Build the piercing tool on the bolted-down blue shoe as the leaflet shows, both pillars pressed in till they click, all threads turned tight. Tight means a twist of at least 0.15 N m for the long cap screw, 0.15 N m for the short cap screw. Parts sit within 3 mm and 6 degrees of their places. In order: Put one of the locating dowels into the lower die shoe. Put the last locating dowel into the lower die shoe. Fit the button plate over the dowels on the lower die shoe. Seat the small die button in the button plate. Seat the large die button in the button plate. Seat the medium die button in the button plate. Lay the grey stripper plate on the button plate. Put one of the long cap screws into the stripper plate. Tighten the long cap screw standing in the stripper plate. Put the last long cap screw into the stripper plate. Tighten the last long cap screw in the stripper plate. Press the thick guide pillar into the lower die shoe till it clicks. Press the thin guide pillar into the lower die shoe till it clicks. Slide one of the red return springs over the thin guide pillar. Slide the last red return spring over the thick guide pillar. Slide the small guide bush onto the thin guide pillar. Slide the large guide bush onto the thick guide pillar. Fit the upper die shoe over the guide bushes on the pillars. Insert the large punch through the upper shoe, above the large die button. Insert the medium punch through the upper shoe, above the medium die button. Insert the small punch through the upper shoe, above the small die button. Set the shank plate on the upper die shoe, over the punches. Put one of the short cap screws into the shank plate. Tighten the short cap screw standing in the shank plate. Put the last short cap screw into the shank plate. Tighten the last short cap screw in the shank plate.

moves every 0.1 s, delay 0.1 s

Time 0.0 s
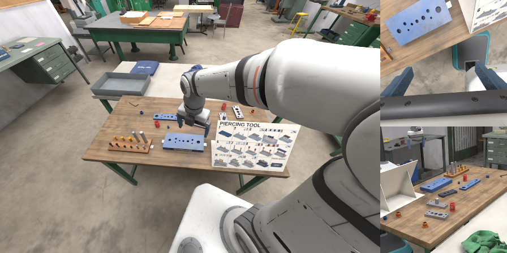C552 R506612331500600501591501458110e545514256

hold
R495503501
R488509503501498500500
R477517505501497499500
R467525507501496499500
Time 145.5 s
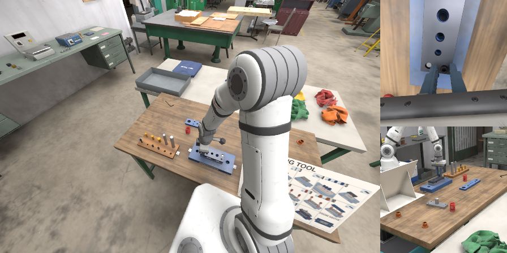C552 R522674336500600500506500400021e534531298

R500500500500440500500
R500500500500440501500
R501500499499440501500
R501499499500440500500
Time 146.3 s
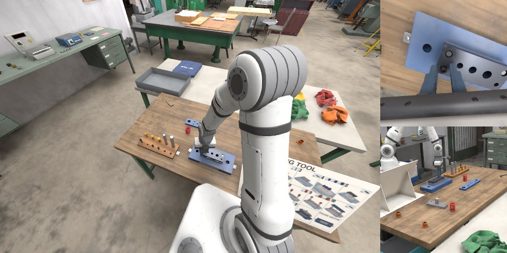C552 R522674336500600500596500527021e534531298

R500500500500440501500
R500500500500441500500
R500499500500440500500
R500499500500440500500
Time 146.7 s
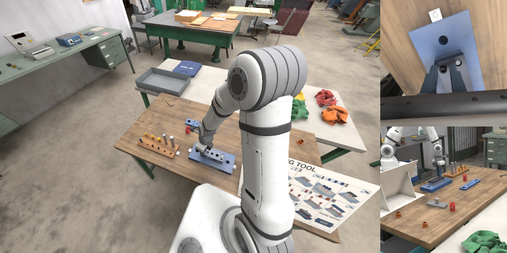C552 R523674336500600500541500591021e534531298

R500500500500440501500
R500500500499440501500
R500500500500440500500
R500500500500440500500
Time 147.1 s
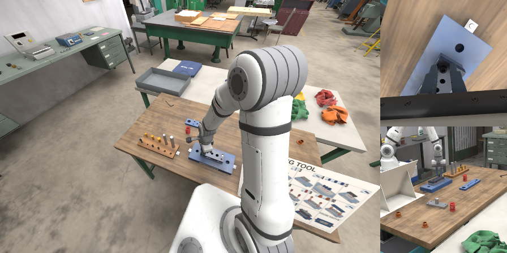C552 R523674336500600500455500589021e534531298

R500500500500440501500
R500500500500440501500
R500500500500442500479
R500499500500460500500
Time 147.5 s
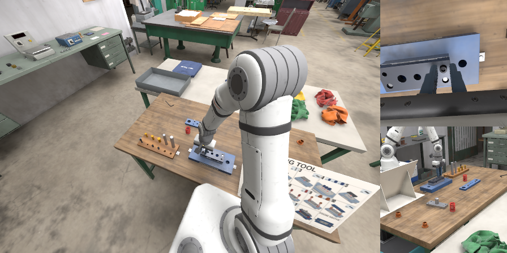C552 R522674336500600500402500522021e534531298

hold
R501500500500497500500
hold
hold
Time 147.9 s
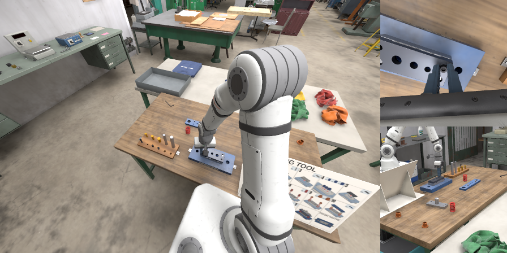C552 R523673336500600500400500497011e534531298

R500501499500502500500
R500501499500520500500
R500501499500544500500
R500501499500557500500
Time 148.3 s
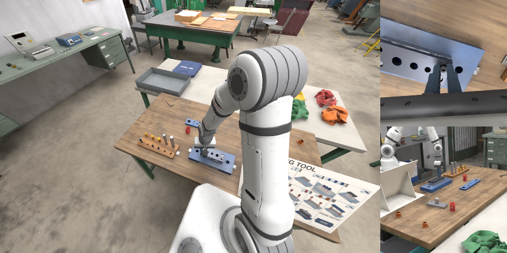C552 R522673336500600500401500516010e534531298

R500501499500561499500
R500501500500561499500
R500501500500561499500
R499501500500561500500
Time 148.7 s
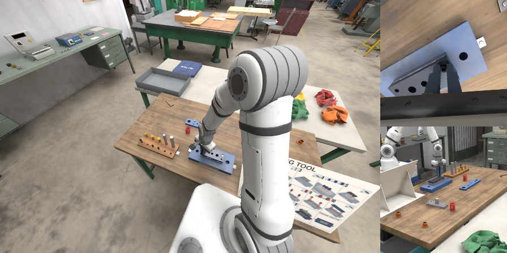C552 R523673336500600500449500586010e534531298

R499501500500561500500
R499501500500561499500
R499501501500561499500
R499501501500561500500
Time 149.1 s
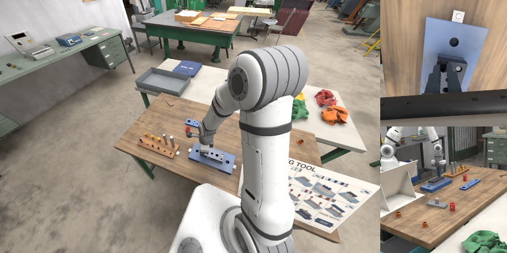C552 R523674336500600500535500594010e534531298

R499501501501561500500
R499501501501561499500
R500501502501561499500
R500501502501561500500
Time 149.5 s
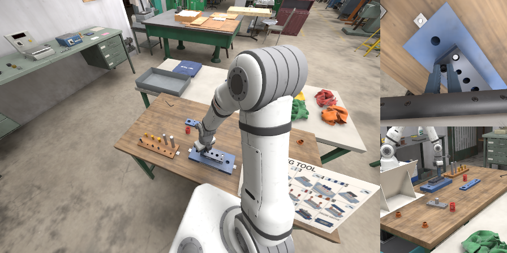C552 R523674336500600500595500533010e534531298

R500501502501561500500
R500501502501561499500
R501501502501561499500
R501501502500561499500
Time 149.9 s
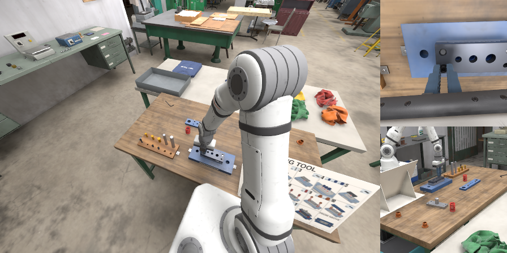C552 R522674336500600500585500448010e534531298

R501501501500561499500
R501501501501561499500
R501501501501561499500
R501501501500561499500
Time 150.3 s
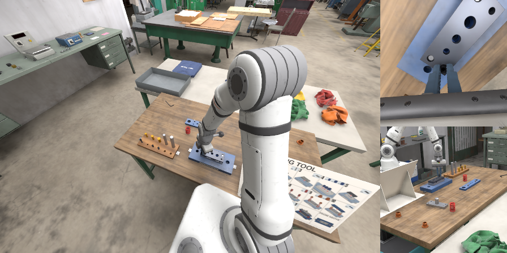C552 R522674336500600500513500401010e534531298

R501501501500561499500
R501501500500561499500
R501501500500560499500
R501501500500541499500
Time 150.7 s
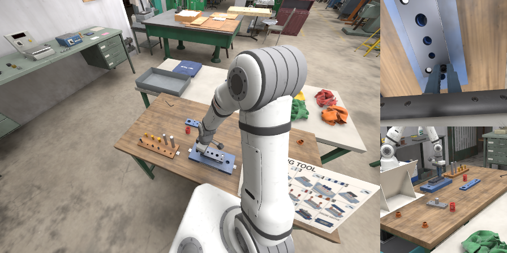C552 R522674336499600500431499427010e534531298

R501500500500517499500
hold
hold
R501500500500500500511
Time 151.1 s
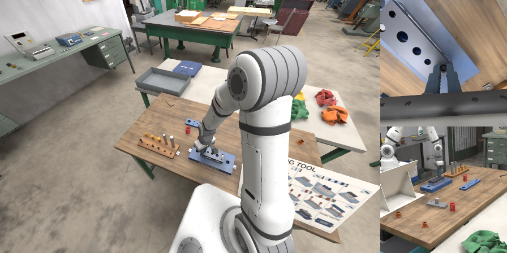C552 R522674336500600500415500447010e534531298

hold
hold
hold
R500501500500499499500
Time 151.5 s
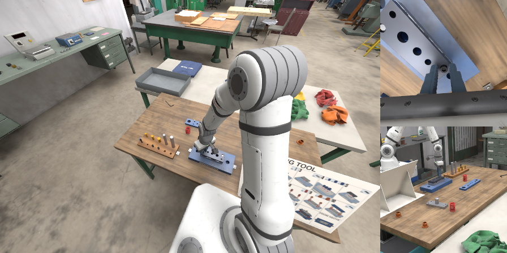C552 R523674336500600500415500447021e534531298

R500500500500481500500
R500499500500457501500
R500499500500444501500
R500500500500440500500
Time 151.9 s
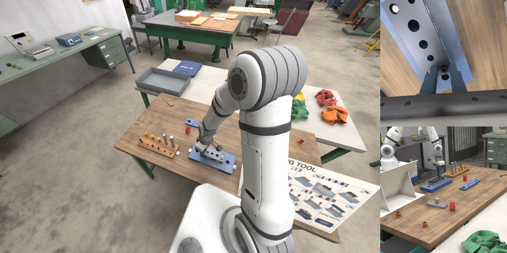C552 R523674336500600500453500412021e534531298

R500500500500440500500
R500500500500440501500
R500500499500440501500
R500500499500440500500
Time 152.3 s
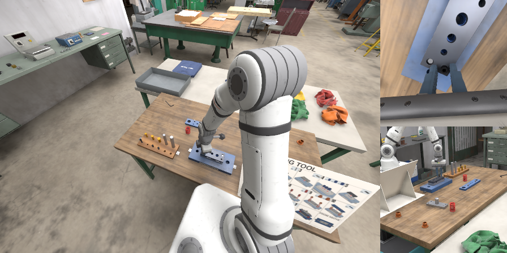C552 R523674336500600500539500408021e534531298

R500500500500440500500
R500500500499440501500
R500500500499441501500
R500500500500441500500
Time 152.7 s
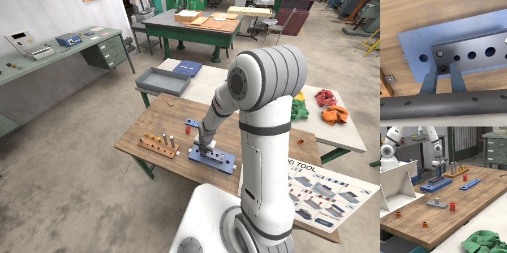C552 R523674336500600500596500471021e534531298

R500499500500440500500
R500499500500440500500
R500500500500440501500
R500500500500440501500
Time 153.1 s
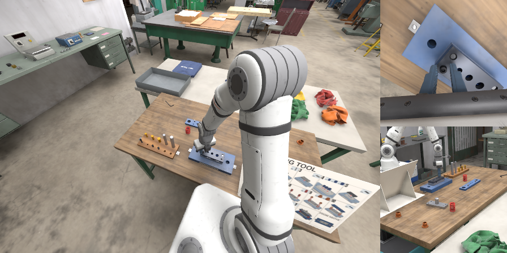C552 R523674336500600500583500556021e534531298

R500500500500440500500
R500500500500440500500
R500500500499440500500
R500500500500440500500
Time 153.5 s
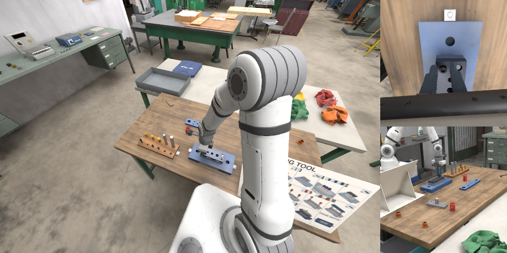C552 R523674336500600500509500600021e534531298

R500500500500440501500
R500500499500440501500
R500500500500441500500
R500499500500441500500
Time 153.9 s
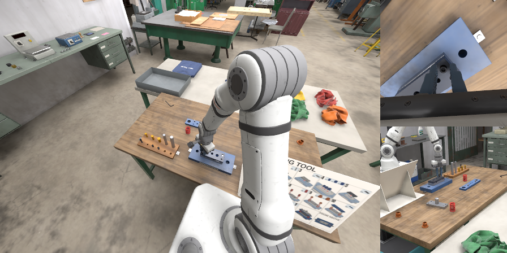C552 R523674336500600500429500570021e534531298

R500499500500440501500
R500500500500441501479
R500500500500460500500
R500500500500483500500
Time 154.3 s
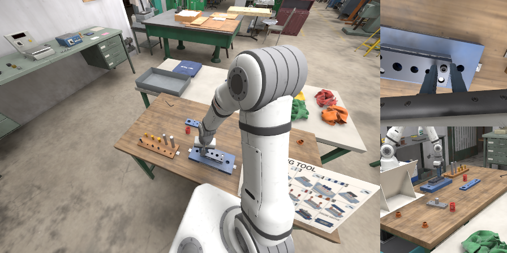C552 R522674336500600500400500500013e534531298

hold
R500500500500502500500
R500500500500521500500
R500500500500544500500
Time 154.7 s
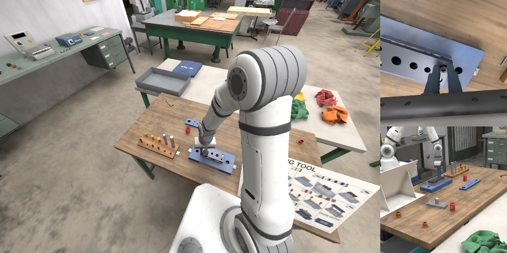C552 R522674336500600500400500509012e534531298

R500500500500556499500
R500500500500559499500
R500500500500560499500
R500500500500560500500
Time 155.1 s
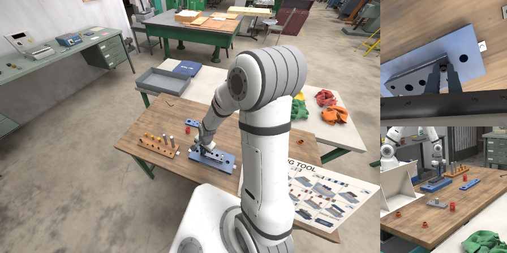C552 R523674336500600500441500581012e534531298

R499500500500560500500
R499500500500560499500
R499500500500560499500
R499500501500560500500
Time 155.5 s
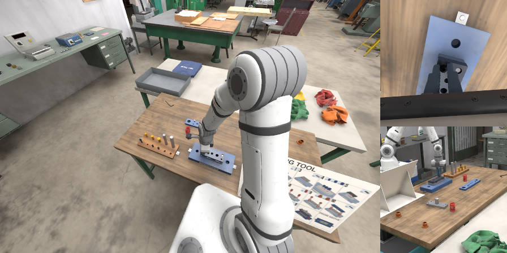C552 R523674336500600500526500597012e534531298

R499500501500560500500
R499500501501560499500
R500500501501560499500
R500500501501560500500
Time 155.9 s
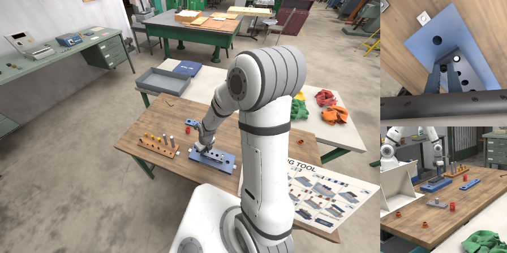C552 R523674336500600500591500541012e534531298

R500500502501560500500
R500500502500560500500
R500500502500560499500
R501500502501560499500
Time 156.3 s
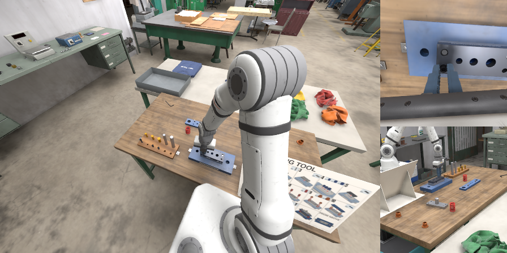C552 R522674336500600499589500455012e534531299

R501500501501560499500
R501500501501560499500
R501500501500560499500
R500500500500559499500
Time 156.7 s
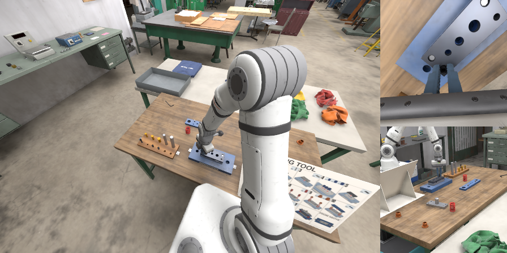C552 R523674336500600500522500402011e534531298

R500500500500547499500
R500500500500500500500
hold
hold
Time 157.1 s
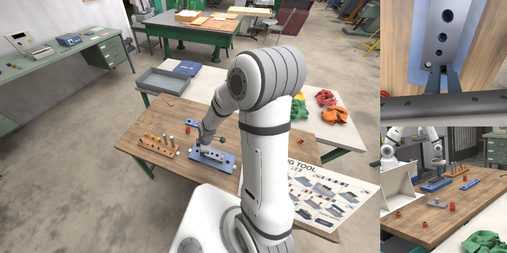C552 R523674336500600500500500400010e534531298

hold
hold
R500500500500502500500
R500500500500514500500
R500500500500528500500
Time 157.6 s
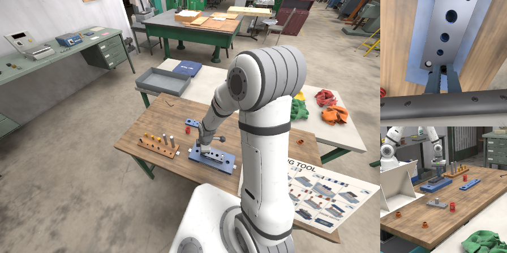C552 R523674336500600500493500400010e534531298

R500500500500536500500
R500500500500537499500
R500500500500537499500
R500500500500537500500
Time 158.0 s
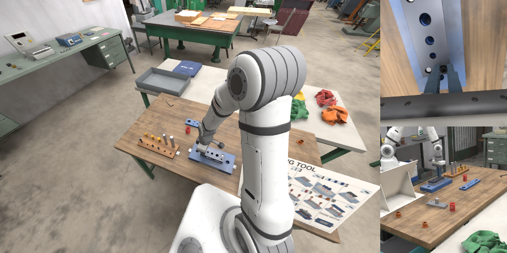C552 R523674336500600499444500417012e534531298

R500500500500536500500
R500500500500533500500
R499500500500521499500
R500500500
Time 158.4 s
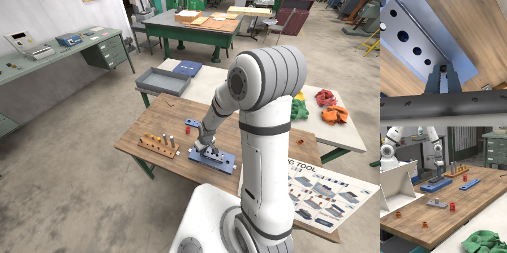C552 R522674336500600500414500450011e534531298

R500500500500501500500
hold
R500500500500500500511
hold
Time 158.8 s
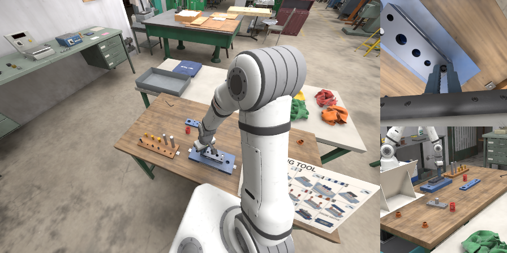C552 R522674336500600500413500451010e534531298

hold
hold
hold
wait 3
R499490500
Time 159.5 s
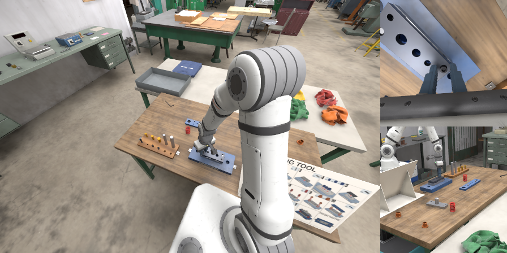C552 R522674336500600499413500451022e534531299

R495480499500498500500
R479477498500487500500
R462481498500476500507
R451489499500470501500
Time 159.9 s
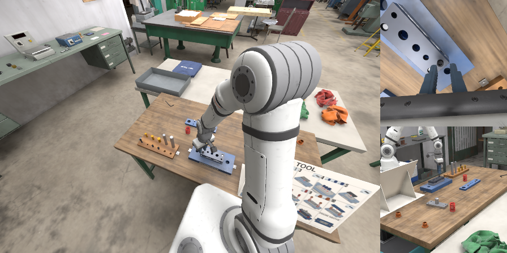C552 R516666336500600500420500440022e531528292

R447497498500468501500
R446502498500467500500
R445504500500467500500
R445505503499467501500
